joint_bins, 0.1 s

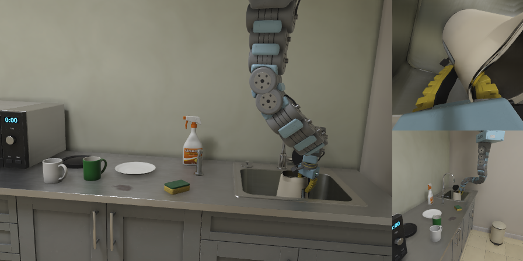R joints -42 0 21 23 44 -26 28, 515 188 926, 14 21 -97, -28 95 16, 1. Torso joints 561. Base. Camera -538 -908 1462, 39 90 -19, 92 -39 4

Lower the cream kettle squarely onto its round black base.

137 126 130 131 133 127 128 0 128 128 128 128
